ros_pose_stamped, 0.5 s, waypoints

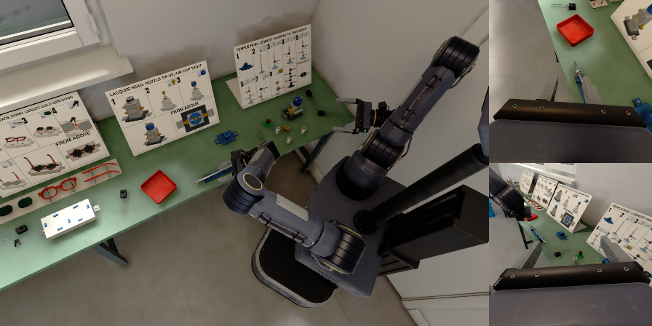R 249 -301 1021, 93 31 -22, 35 -91 21, 110. L 530 91 853, 58 45 -68, 60 -80 -2, 45. Base. Camera 308 539 1949, 14 -44 -89, -86 -50 11
right_pose: {position: {x: 0.2486, y: -0.3008, z: 1.0211}, orientation: {x: -0.754, y: -0.207, z: -0.622, w: 0.032}}
right_gripper: {position: 0.1100}
left_pose: {position: {x: 0.5296, y: 0.0911, z: 0.8533}, orientation: {x: -0.870, y: -0.287, z: -0.377, w: 0.136}}
left_gripper: {position: 0.0447}
base: {forward: 0.0000, left: 0.0000, turn_left: 0.000}

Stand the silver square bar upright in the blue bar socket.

right_pose: {position: {x: 0.2481, y: -0.3012, z: 1.0211}, orientation: {x: -0.754, y: -0.208, z: -0.623, w: 0.032}}
left_pose: {position: {x: 0.5542, y: 0.0244, z: 0.8004}, orientation: {x: -0.787, y: -0.448, z: -0.369, w: 0.209}}
left_gripper: {position: 0.0307}
base: {forward: 0.0001, left: 0.0000, turn_left: 0.001}
